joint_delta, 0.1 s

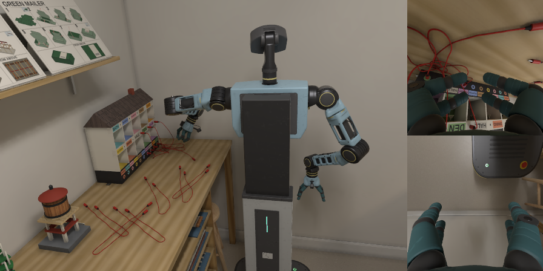R joints -6 33 -45 91 20 -64 -48, 265 -199 658, 0 0 -100, 0 100 0, 112, tips 19 -66 131, 19 66 131, -19 66 131, -19 -66 131. L joints 40 77 -61 90 55 -95 47, 356 574 932, -29 48 -83, -85 -52 0, 21, tips 19 19 109, 19 -19 109, -19 -19 109, -19 19 109. Torso joints 790. Base. Camera -1376 -122 1681, 89 28 -36, 27 -96 -8

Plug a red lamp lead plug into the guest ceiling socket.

Rr500500500 L485536523516593511578500t500500500i500500500m500500500r500500500 B500500500
